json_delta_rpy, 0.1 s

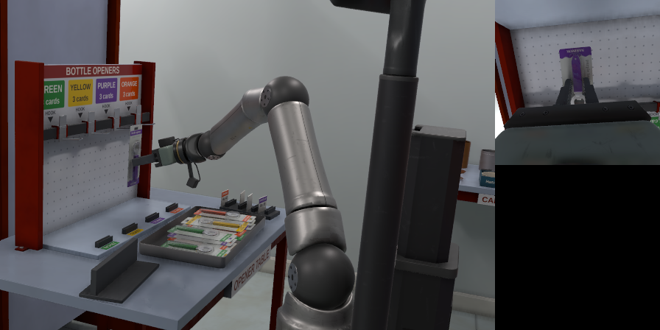R 649 -421 951, 95 1 -32, -1 100 0, 22. Base. Camera -153 1003 1279, 32 -93 -19, -94 -34 7

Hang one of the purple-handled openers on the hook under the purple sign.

{"arm": {"position": {"x": 3.7, "y": -0.2, "z": 0.1}, "grip": 0.01}}
